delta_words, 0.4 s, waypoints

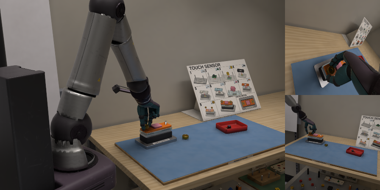R 6 473 1264, 1 100 -1, 35 0 93, 31, tips 15 24 125, 23 69 125, 7 69 125, -10 40 66, -21 40 59. Base. Camera 571, 0 26 96, 100 1 0

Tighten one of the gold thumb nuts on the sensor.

R away 1 ccw 23 close 1t499500499i500500500m500499500r500499501l500500500 B500501500
